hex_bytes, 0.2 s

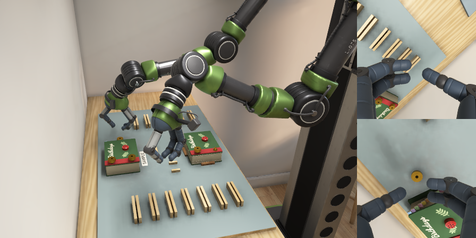R -222 593 1012, 0 100 0, 98 0 -21, 30, tips 0 -24 130, 12 23 130, -12 23 131. L -30 451 609, -8 98 -20, -59 -21 -78, 16, tips 0 17 129, 12 -16 131, -12 -16 131. Base. Camera 1484, 1 48 88, 100 -1 0

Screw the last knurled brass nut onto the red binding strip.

7FF7FA8C180481E7DDC4A800800800800800800800800800800800800800800800E0A800800800800800800800800800800800800
